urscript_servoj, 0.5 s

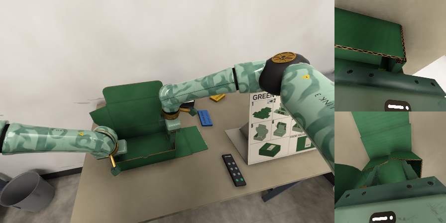R joints 101 23 -118 88 115 -75 -6, 508 -121 84, 3 0 -100, -100 -2 -3, 60. L joints 94 23 -124 99 74 -65 111, 500 116 20, 35 1 -94, 0 100 1, 9. Torso joints 347. Base. Camera 143 -20 569, 71 -17 -68, -24 -97 0
servoj([1.7581, 0.4003, -2.0539, 1.5382, 2.0006, -1.3104, -0.1072]) # right
rq_move(117) # right
servoj([1.6483, 0.4012, -2.1657, 1.7298, 1.2994, -1.1267, 1.9353]) # left
rq_move(233) # left
set_torso([0.347])
set_base([0.000, 0.000, 0.0000])

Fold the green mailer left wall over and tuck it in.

servoj([1.7421, 0.3944, -2.0531, 1.5150, 2.0148, -1.3137, -0.1275]) # right
rq_move(116) # right
servoj([1.6451, 0.4011, -2.1649, 1.7272, 1.2875, -1.1243, 1.9396]) # left
rq_move(222) # left
set_base([0.000, 0.000, 0.0005])
